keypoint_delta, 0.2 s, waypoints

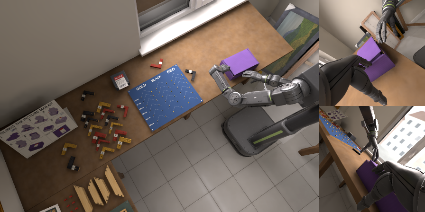R 687 1623 775, -42 88 22, -78 -47 41, 81, tips 12 -10 103, 17 87 105, 3 89 105, -10 90 102, -24 88 86. L 499 1605 817, 13 99 10, -82 16 -54, 81, tips 13 11 103, 17 -88 105, 4 -91 104, -10 -90 102, -23 -87 86. Base. Camera 2444, -1 95 32, 100 1 0

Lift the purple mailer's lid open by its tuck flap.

R499500503500500499499501500t501500500i500502500m500500500l500500500 L503506502496499495497504496t501500500i500499500m499503502r500501501l500499500 B500500500
